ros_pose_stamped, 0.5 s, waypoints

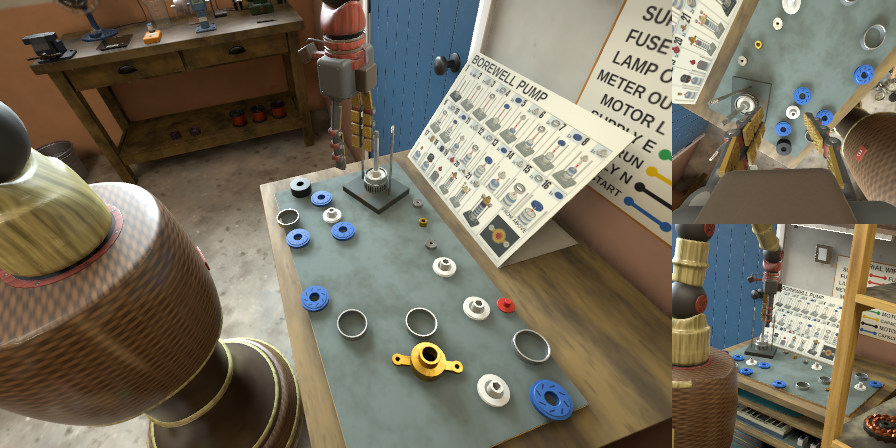R 536 -125 202, 2 0 -100, -95 -32 -2, 65. Base. Camera 218 -561 555, 36 59 -72, 81 -58 -8
pose: {position: {x: 0.5359, y: -0.1254, z: 0.2019}, orientation: {x: -0.813, y: 0.582, z: -0.006, w: 0.005}}
gripper: {position: 0.0651}
base: {forward: 0.0000, left: 0.0000, turn_left: 0.000}

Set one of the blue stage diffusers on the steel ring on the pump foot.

pose: {position: {x: 0.4881, y: -0.1464, z: 0.0735}, orientation: {x: -0.734, y: 0.679, z: -0.002, w: 0.002}}
